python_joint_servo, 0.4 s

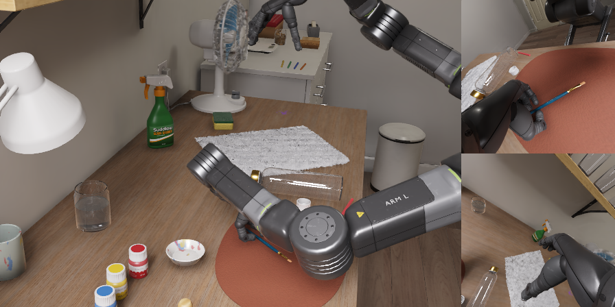R joints 120 23 -66 80 -109 103 -128, 576 -97 376, 0 0 -100, 100 0 0, 96, tips 15 -12 123, 21 106 124, 4 106 125, -13 107 122, -28 104 102. L joints 72 31 -58 71 99 -102 -82, 499 175 -3, -11 7 -99, 53 85 0, 5, tips 18 -33 106, 18 -62 108, 6 -43 74, -10 -40 66, -21 -39 60. Torso joints 173. Camera 195 1121 642, 34 -85 -40, -92 -38 4
right.servo_j([2.091, 0.398, -1.155, 1.401, -1.904, 1.803, -2.237])
right.gripper.move(0.096)
right.move_thumb(0.015, -0.012, 0.123)
right.move_index(0.021, 0.106, 0.124)
right.move_middle(0.004, 0.106, 0.125)
right.move_ring(-0.013, 0.107, 0.122)
right.move_little(-0.028, 0.104, 0.102)
left.servo_j([1.251, 0.550, -1.004, 1.235, 1.734, -1.780, -1.435])
left.gripper.move(0.005)
left.move_thumb(0.018, -0.033, 0.106)
left.move_index(0.018, -0.062, 0.108)
left.move_middle(0.006, -0.043, 0.074)
left.move_ring(-0.010, -0.040, 0.066)
left.move_little(-0.021, -0.039, 0.060)
torso.move(0.173)

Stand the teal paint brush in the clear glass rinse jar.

right.servo_j([2.093, 0.398, -1.154, 1.403, -1.904, 1.804, -2.236])
left.servo_j([1.248, 0.551, -1.005, 1.237, 1.732, -1.778, -1.434])
left.gripper.move(0.000)
left.move_thumb(0.018, -0.038, 0.103)
left.move_index(0.019, -0.055, 0.105)
left.move_middle(0.006, -0.043, 0.070)
left.move_ring(-0.010, -0.040, 0.062)
left.move_little(-0.020, -0.039, 0.056)
